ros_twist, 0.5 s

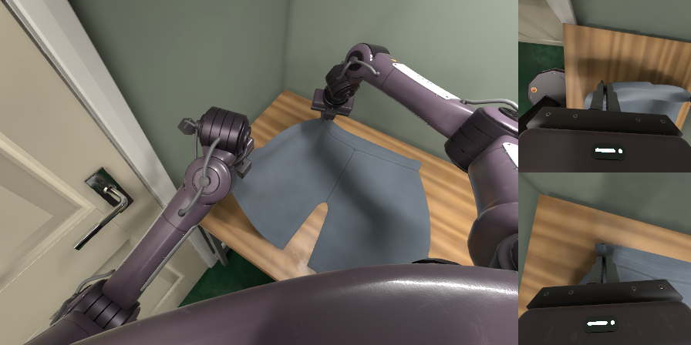R 651 -378 895, 36 -16 -92, -47 -88 -3, 6. L 448 -36 992, 26 -1 -97, 64 -75 17, 6. Base. Head -14 57. Camera 124 -20 1493, 52 -13 -84, -25 -97 0

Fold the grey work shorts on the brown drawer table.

right_twist: {linear: {x: -0.014, y: -0.010, z: 0.029}, angular: {x: 0.03, y: -0.02, z: -0.03}}
right_gripper: {position: 0.007}
left_twist: {linear: {x: -0.052, y: -0.041, z: 0.067}, angular: {x: -0.08, y: -0.11, z: 0.01}}
left_gripper: {position: 0.007}
cmd_vel: {linear: {x: 0.000, y: 0.000}, angular: {z: 0.000}}
head: {pan: 0.00, tilt: 0.00}
